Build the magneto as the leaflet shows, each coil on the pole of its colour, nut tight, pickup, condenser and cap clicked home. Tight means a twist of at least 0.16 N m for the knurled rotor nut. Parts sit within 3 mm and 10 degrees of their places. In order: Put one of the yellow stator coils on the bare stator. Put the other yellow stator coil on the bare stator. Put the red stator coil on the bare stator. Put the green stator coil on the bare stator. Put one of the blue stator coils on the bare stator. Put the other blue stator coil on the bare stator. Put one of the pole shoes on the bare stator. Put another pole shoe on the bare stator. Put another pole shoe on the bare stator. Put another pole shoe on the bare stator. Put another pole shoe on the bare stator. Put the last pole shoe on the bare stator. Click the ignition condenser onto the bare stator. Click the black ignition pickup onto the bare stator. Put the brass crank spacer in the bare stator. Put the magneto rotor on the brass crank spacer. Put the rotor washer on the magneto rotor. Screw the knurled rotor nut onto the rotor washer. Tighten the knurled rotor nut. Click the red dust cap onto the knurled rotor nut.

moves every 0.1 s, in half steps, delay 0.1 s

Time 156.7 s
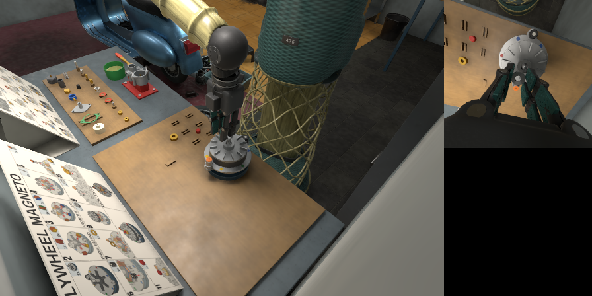C548 R511624380499600500568500426025e431530462

R510518503
R500512500
hold
hold
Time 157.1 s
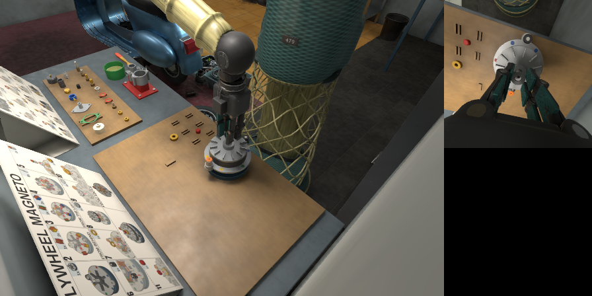C548 R512626381500600500568500427025e431531461

hold
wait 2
R502500500
hold
hold
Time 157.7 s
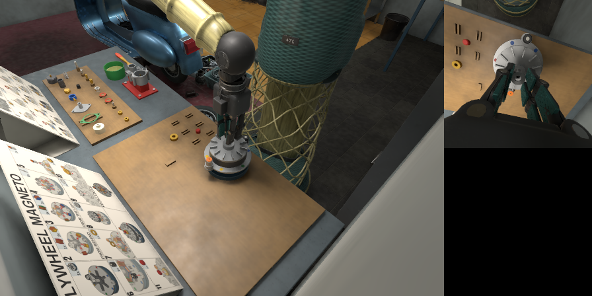C548 R512626380500600500568500427025e431531461

hold
R500506500
R500510500
R502510500
R502506500
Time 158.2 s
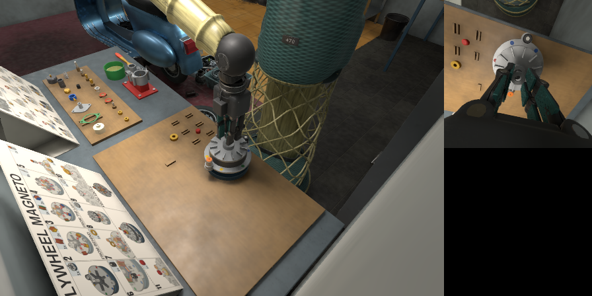C548 R512628380500600500568500427025e432532461

R500506500
R500508500
R500516500
R500522500
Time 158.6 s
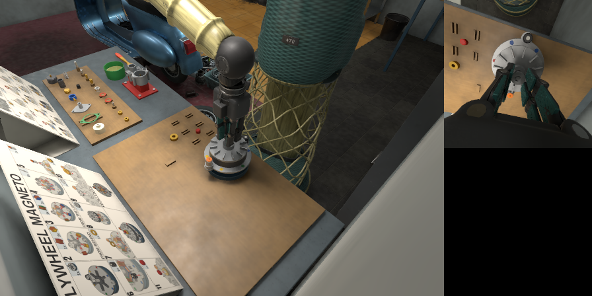C548 R512630380500600500568500427025e432533460

R502520500
R502514500e499510496
Re498510498
hold
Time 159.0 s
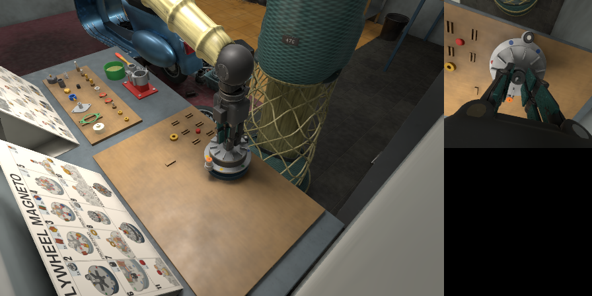C548 R512633380500600500568500426025e432534459

hold
R500504500500500500510
R500502500500500500507
hold
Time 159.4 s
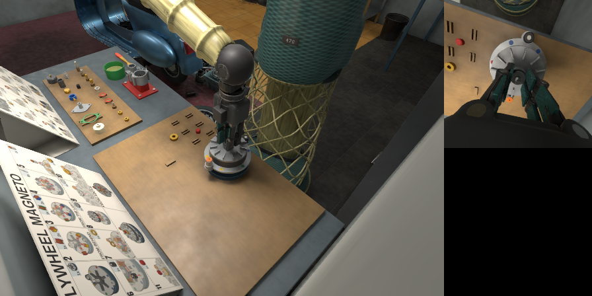C548 R512633380500600500568500426034e431535459

hold
hold
hold
R500478500
R496460503500500500509
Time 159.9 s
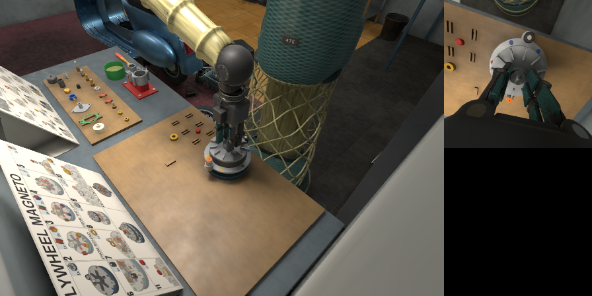C548 R512633380500600500568500426032e431534460

R470456518e479484539
R439470537500498500500e459496566
R412496549e445510585
R399520555e442524591
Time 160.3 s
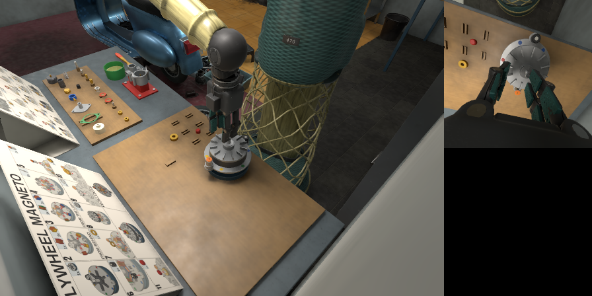C548 R500626387500600499569499427041e424532473

R397532557502498500500e443530595
R397532557e449530596
R397534557500498502500e453532598
R403540556e461534592
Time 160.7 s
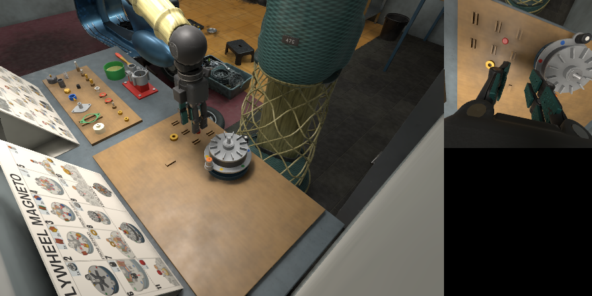C548 R481632398501600500569499428041e413539494

R429560540e474540556
R461576522e485538520
R487566506e493528497
R498542500
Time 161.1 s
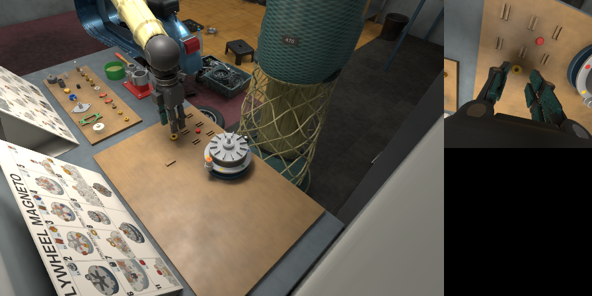C548 R467646406500600500570500428041e408547502

R500518500
hold
R502500500
hold
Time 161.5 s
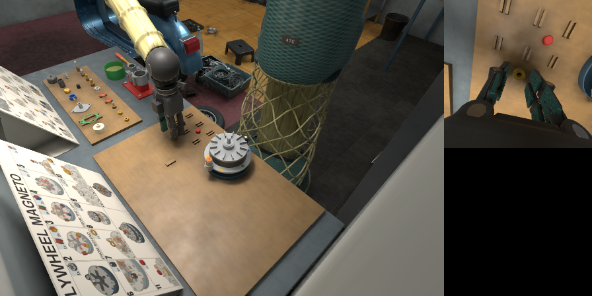C548 R467649406500600500570500428041e409548501

hold
hold
R502512498
R503524495
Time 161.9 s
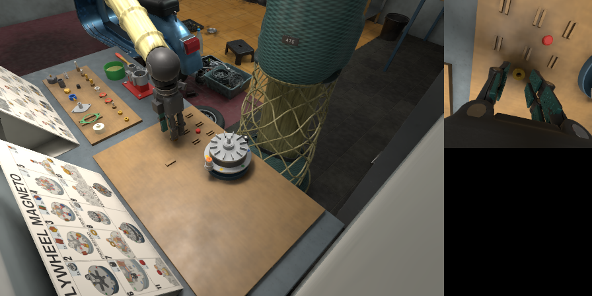C548 R467650406500600500570500428041e409548501

R503528495502498500500
R502524498
R502514500
hold
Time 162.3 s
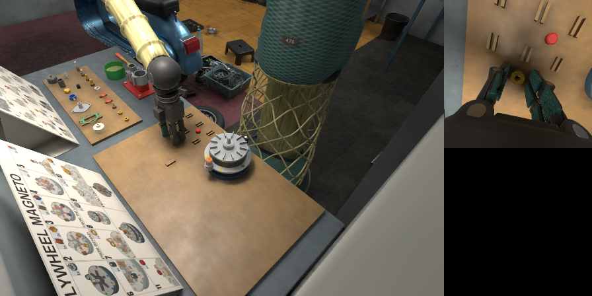C548 R468656405500600501570500429041e409550498

hold
R500498500498500500460
hold
hold
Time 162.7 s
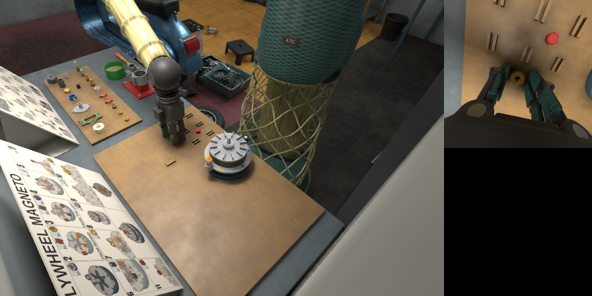C548 R468655405500600500570500429024e409550499

hold
R502500500
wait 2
R502480500e499498506
R504456497502498500500e499488510
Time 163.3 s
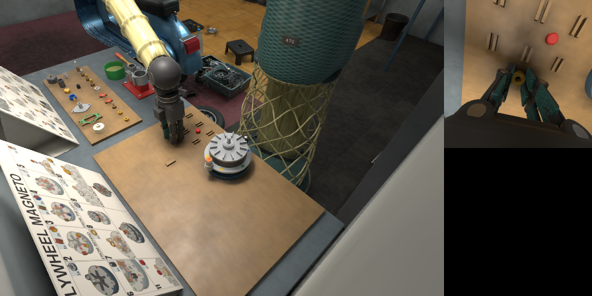C548 R468655405500600500570500429024e409550499

R519426489500484500500e506472501
R540408480500466500500e516456484
R568416464500444500500e526454454
R588436451502426500500e532468427
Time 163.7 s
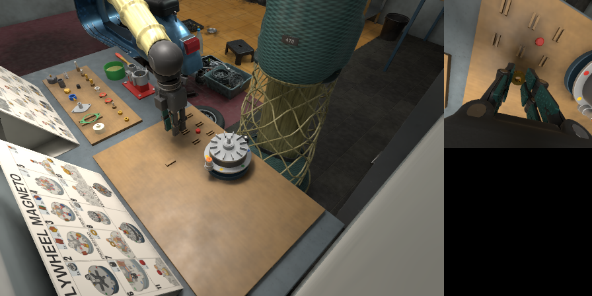C548 R473639402500600499582500443024e412542495

R599450444502414500500e540476410
R601458445500410500500e545480407
R604462447498410500500e548486408
R598464448500414498500e547488417
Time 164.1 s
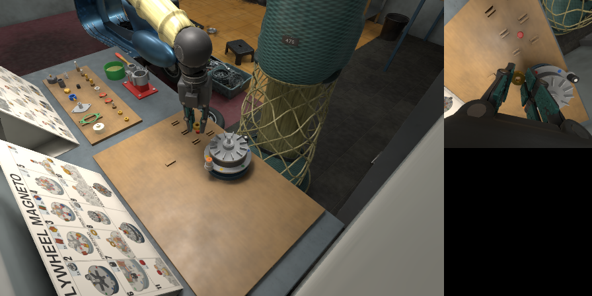C548 R494628390499600500600501504024e421537475

R585470456500424498500e544494427
R568478464500440498500e535498445
R541496478500464498500
R519512489498482500500
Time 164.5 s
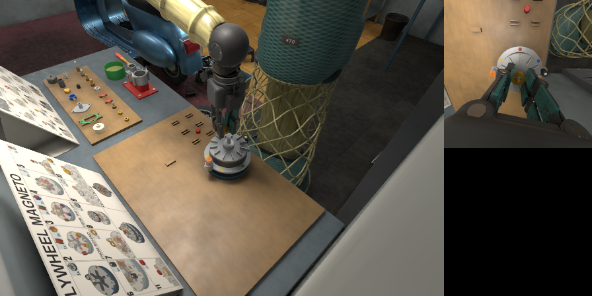C548 R511622381500600501585500553024e429536462

R506516497
R502512502
hold
hold
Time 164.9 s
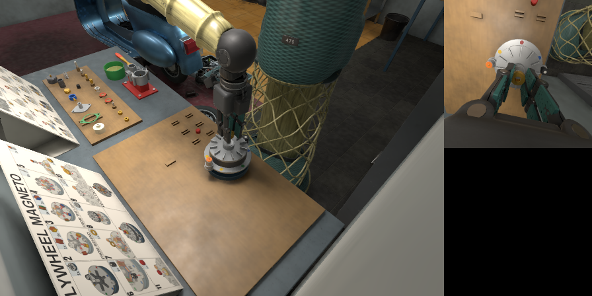C548 R512625381500600500582500557024e429537461

hold
R500500498
hold
hold
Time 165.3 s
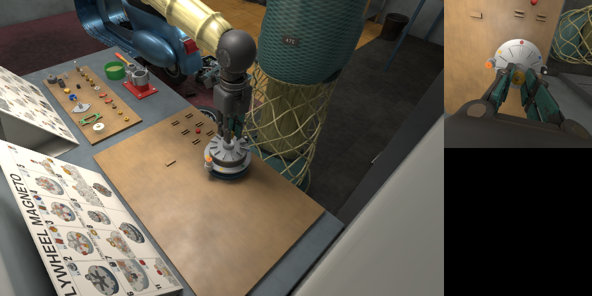C548 R512625380500600500582500557024e429537461

hold
R500504502
R500508500
R500508500
R500506500
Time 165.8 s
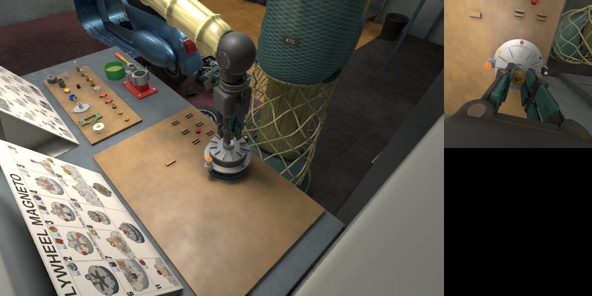C548 R512627380500600500582500557024e429538461

R502504500
R502502500
R502502500
R502504502
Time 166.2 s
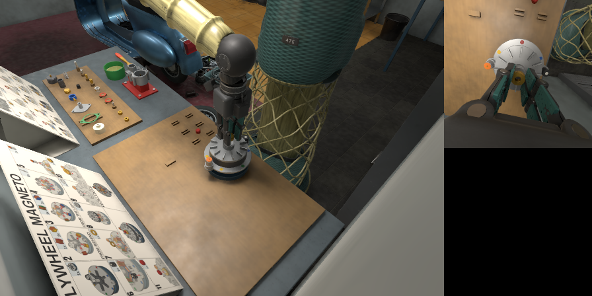C548 R512628380500600500582500557024e429538460

R500508500
R500512500
R500514500e496514499
R500510500
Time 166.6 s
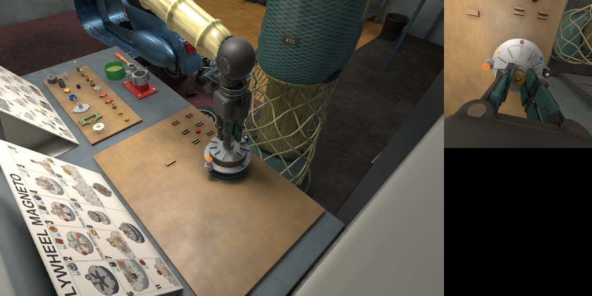C548 R512630380500600500582500557024e429539460

R500504500
hold
hold
R500504500500524500500
R500504500500552500500e506492497
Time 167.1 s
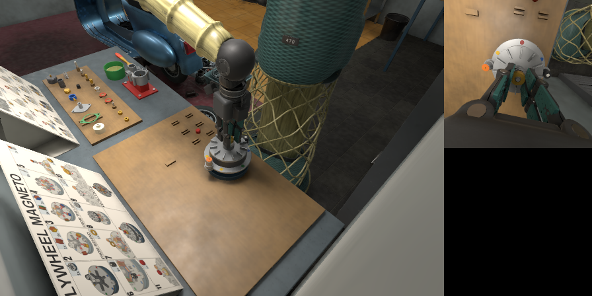C548 R512630380500600500584500555024e429539460

R500504500500578500500
R500504500500596500500e506484499
R500504500500604500500
R500504500500606500500e510480499
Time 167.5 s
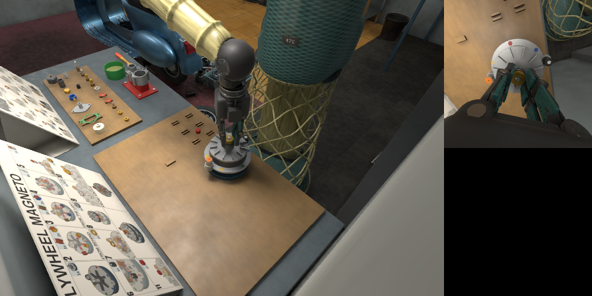C548 R512630380500600500599500487024e431535460

R500504500500606500500
R500504500500604500500e510478499
R500504500500604500500
R502504500500604500500e514476498
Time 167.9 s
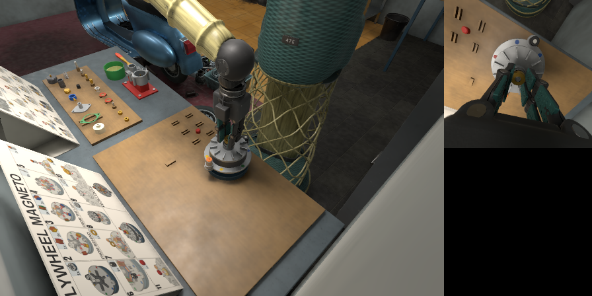C548 R512630380500600500568500427024e433530460

R502504500500606500500
R500504500500606500500e516474498
R500504500500604500500e516474498
R500502500500604500500e518472497
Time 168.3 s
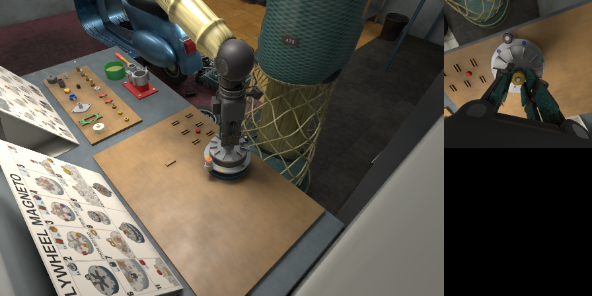C548 R512630381500600500496500400024e436524460

R500502500500606500500
R500502500500606500500e525466494
R500502500500604502500e523468495
R500502500500604500500
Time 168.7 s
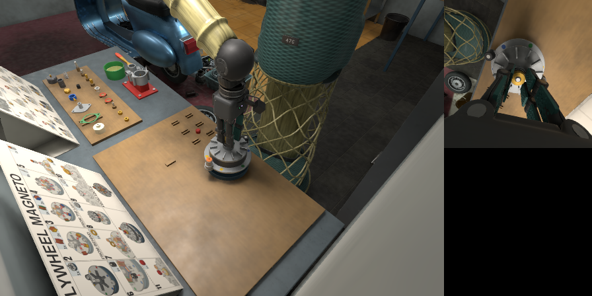C548 R512630381500600500426500432024e441517459

R500502500500606500500e532460495
R500502500500608500500
R500502500500610500500e540458494
R500502500502610500500
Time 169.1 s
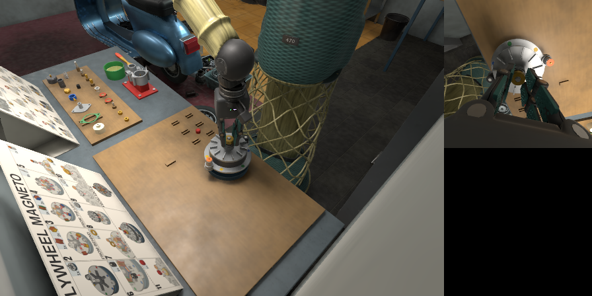C548 R512631381500600500400500506024e448507458

R500502500502610500500e548456493
R500500500500608502500e551454493
R500500500500608502500
R500500500500598500500e558454494
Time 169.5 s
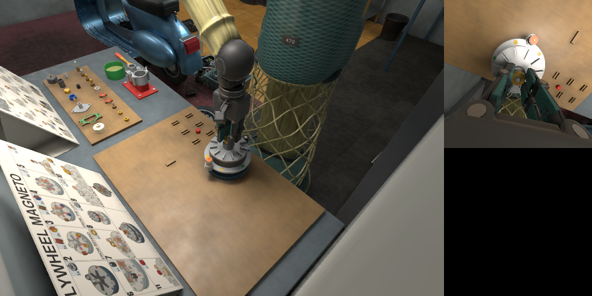C548 R512631381500600500437500578024e459497457

R500500500500572502500
R498500498500544502500e528480496
R498500500500520500500
R498500500500506500500
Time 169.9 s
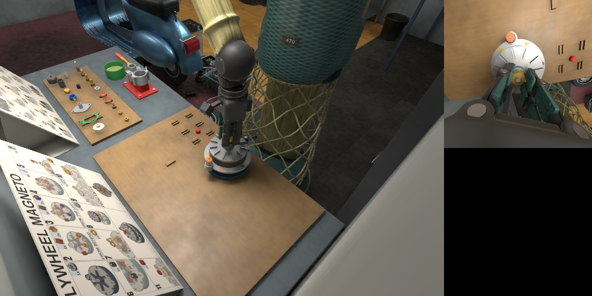C548 R513631381500600500480500598024e465492456

hold
hold
R500500498500498500510
R500500498500498500508
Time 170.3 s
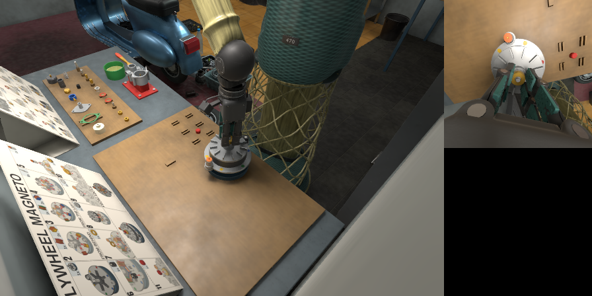C548 R512631381500600500481500598024e465492456

R500500500
hold
R500498500500492500500
R500500500500468500500
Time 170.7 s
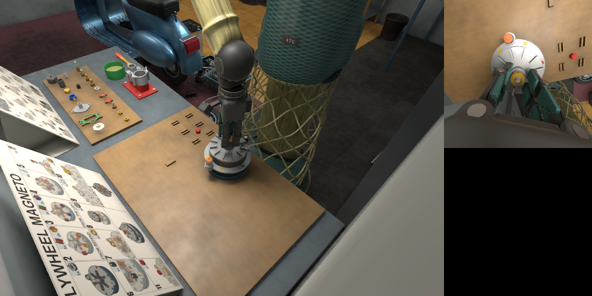C548 R512631381500600500480500598032e465493456

R500500500500440500500e466528503
R502500500500412500500e448542505
R500500500500394500500e442550504
R500502502500390500500e446550504
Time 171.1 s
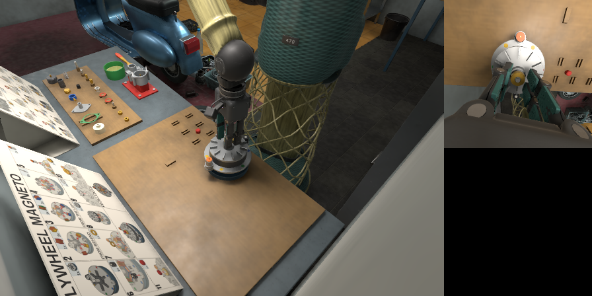C548 R512631381500600500426500567032e455501458

R502502502500392500500e452550503
R502502500500392502500e456548502
R500500500500390502500
R500500500500390500500e464544503
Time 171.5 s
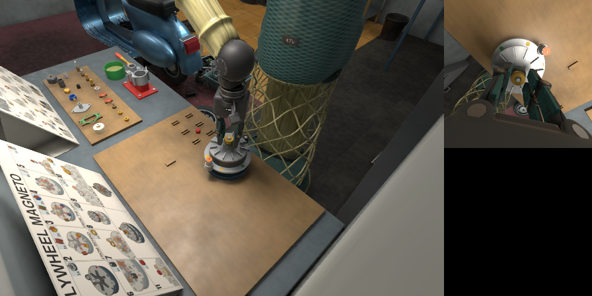C548 R512631381500600500400500501032e446510458

R502500500500392500500
R500502500500394500500e470542502
R502500500500396500500
R500500502500396500500e476538503
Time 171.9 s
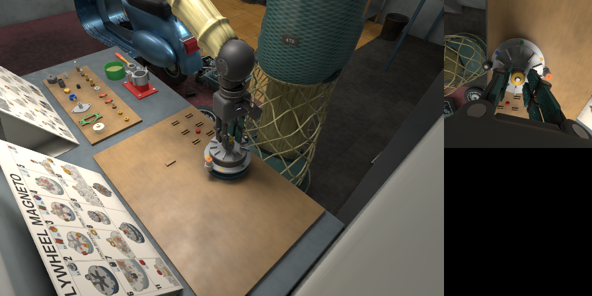C548 R512631381500600500430500428032e439519459

R502500502500396500500
R500500500500396500500e480534501
R500500500500398500500
R502502500500398500500e484532500
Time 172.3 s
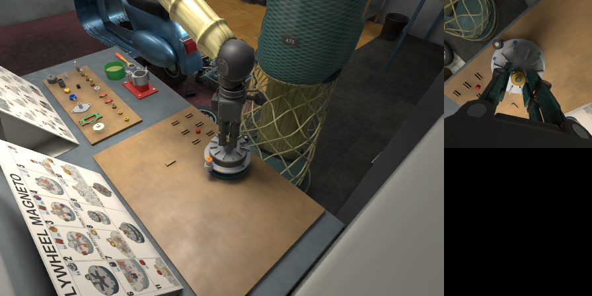C548 R512631381500600500502500400032e435526460

R502502500500396500500
R500500500500396500500e486530500
R500498500500396500500e486530500
R500500502500396500500
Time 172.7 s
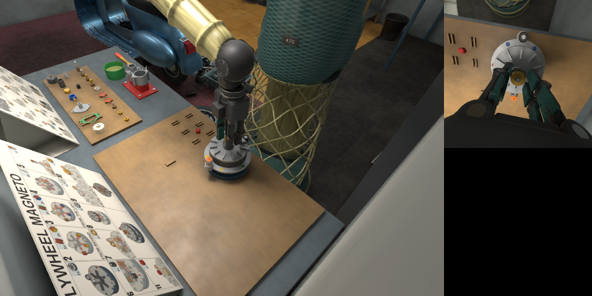C548 R512631381500600500578500438032e432533460

R502500500500396500500e492524499
R502500500500396500500
R500500500500396500500e492524499
R500500500500398500500e490526499
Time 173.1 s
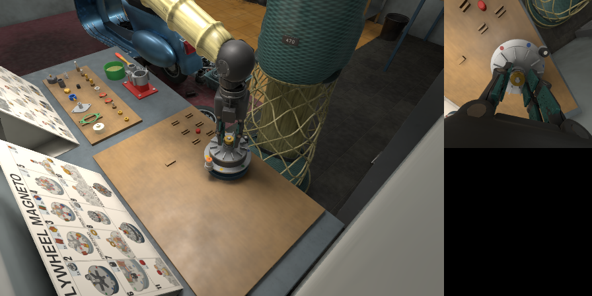C548 R512631380500600500600500502032e430537460

R500502502500416500500
R502500500500440500468
R502500500500466500500e496512501
hold
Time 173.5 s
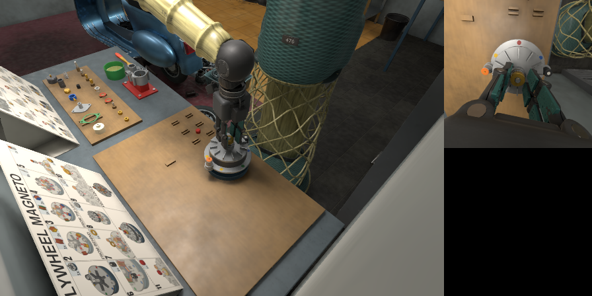C548 R512631381500600500584500555024e429540460

hold
hold
hold
R502500502500524500500
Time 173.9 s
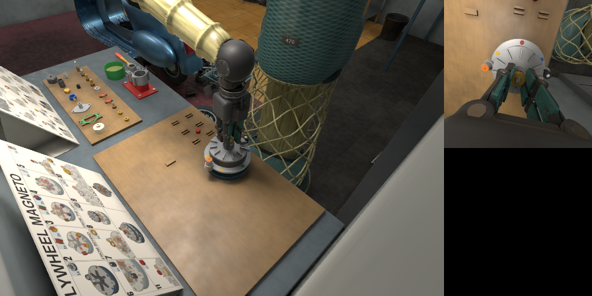C548 R512631380500600500582500557024e428541460

R502500502500552500500
R502500502500578500500e506486499
R502500502500596500500
R500500500500604500500e508480499
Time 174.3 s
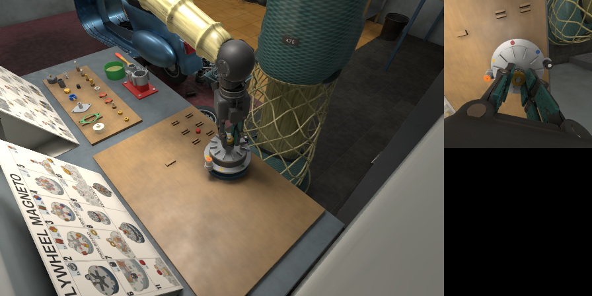C548 R512631380500600500600500507024e430537460

R500500500500606500500
R500500500500604500500e508478501
R500500500500604500500
R500500500500604500500e510476501
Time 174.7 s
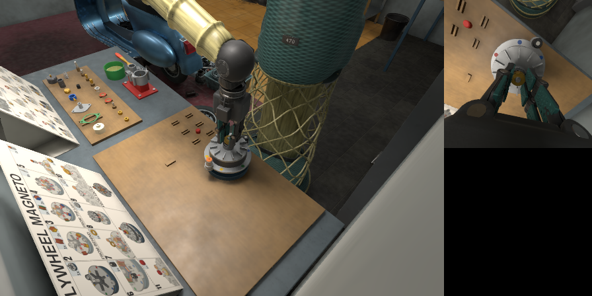C548 R512631380500600500568500426024e432532460

R500498500500604500500
R500498500500604500500e514474498
R500498500500604500500
R500498500500604500500e516472500
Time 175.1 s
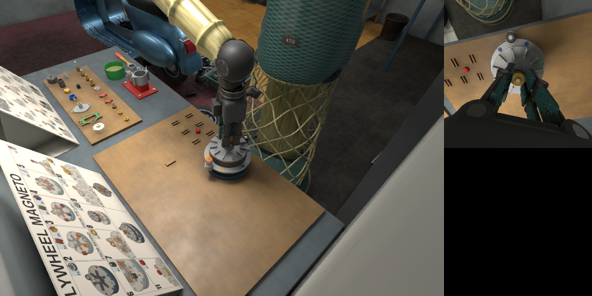C548 R512631381500600500506500400024e435526460

R500498500500604502500
R500498500500604500500e522468497
R500498500500604500500e520470497
R500498500500604500500
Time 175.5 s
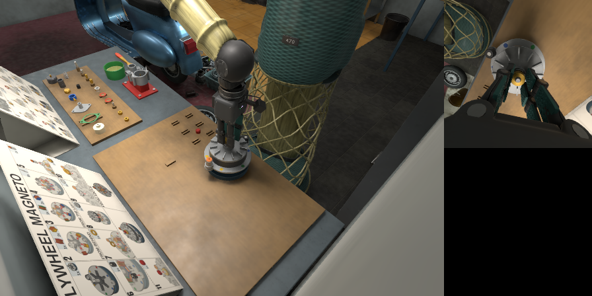C548 R512631381500600500433500425024e439519459

R500498500500606500500e526462498
R500498500500608502500e526464498
R500498500500608500500
R500498500500608500500e538454497
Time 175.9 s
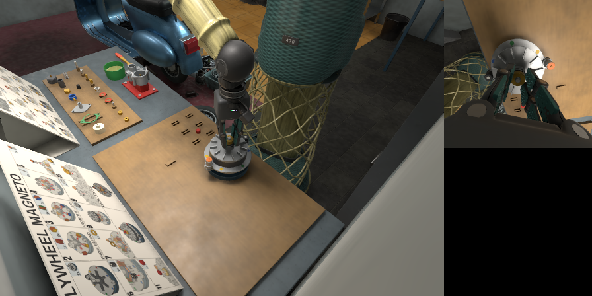C548 R512631381500600500400500497023e445511459

R500496500500608500500
R500496500500608500500e544452498
R500496500500610500500e548454495
R500496500500610500500
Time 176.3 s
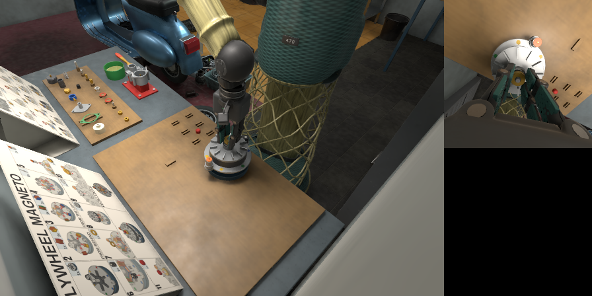C548 R512631381500600500429500571023e455501457

R500496500500598500500e554454494
R500496500500572502500
R500496500500544500500
R500496500500520500500e510492501
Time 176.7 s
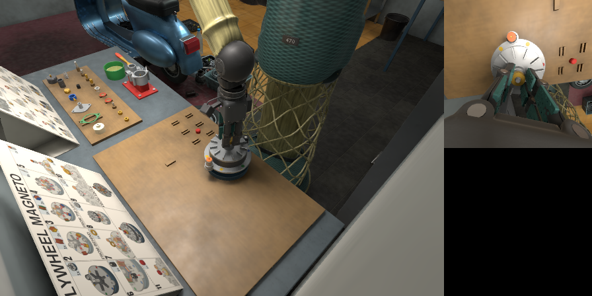C548 R512631381500600500478500598023e464493456

hold
hold
R500496500500500500510
R500496500500500500509
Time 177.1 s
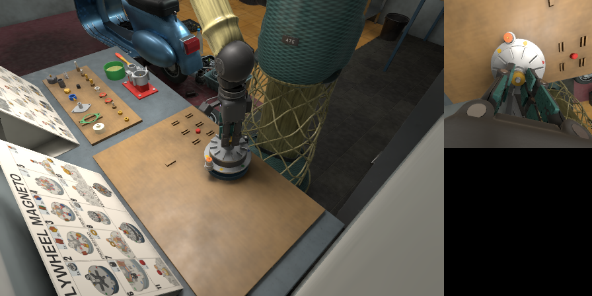C548 R512631381500600500481500598033e464493456

hold
R500500500
R500500500500498502500
R502500500500480502500
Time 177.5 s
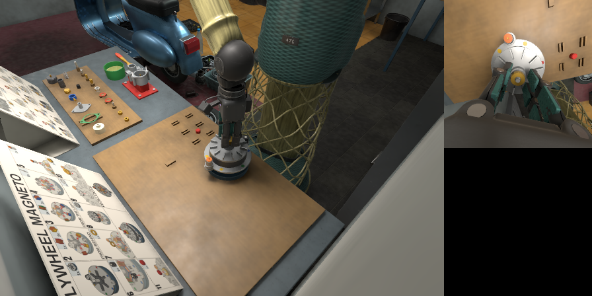C548 R512631381500600500478500598033e464493456

R502500500500456500500e470522502
R500500500500426500500
R498502500502400500500e444548506
R500502502502390500500e440556506
